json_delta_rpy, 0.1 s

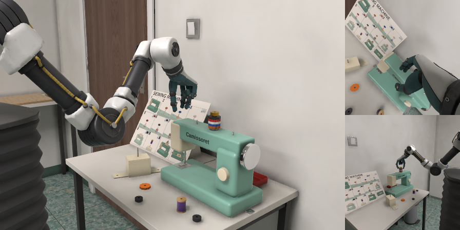R 542 -337 310, 0 0 -100, 100 -7 0, 42, tips 15 18 124, 23 75 125, 6 76 125, -10 41 66, -21 39 60. Base. Camera -429 -879 559, 84 49 -24, 51 -86 1

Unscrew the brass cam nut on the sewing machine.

{"arm": {"position": {"x": 6.1, "y": -22.3, "z": 6.7}, "rotation": {"roll": 0.1, "pitch": 0.0, "yaw": -3.7}}}
